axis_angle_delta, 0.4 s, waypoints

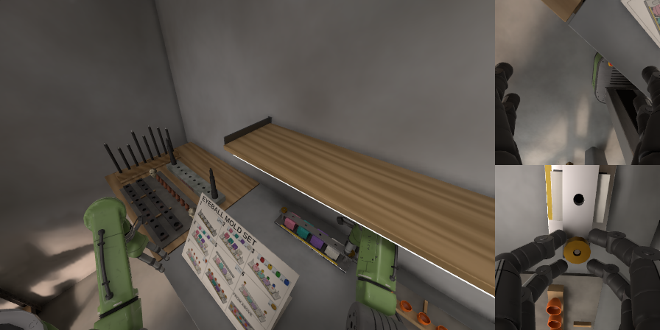R 486 -364 86, 0 0 -100, 83 -56 0, 21, tips 18 -18 146, 18 19 147, -18 18 146, -18 -19 147. L 370 379 136, 0 0 -100, 0 -100 0, 126, tips 18 74 147, 18 -74 147, -18 -74 147, -18 74 147. Base. Camera 120 6 744, 80 6 -59, 7 -100 0

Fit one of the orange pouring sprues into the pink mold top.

right position: 0.0 0.0 0.1; rotation: 0.00 0.00 1.00 44.9; gripper: 2.0; thumb: 0.0 0.0 0.0; index: 0.0 0.0 0.0; middle: 0.0 0.0 0.1; ring: 0.0 0.1 0.0
left position: 0.0 0.0 0.0
base: 0.0 0.0 0.0
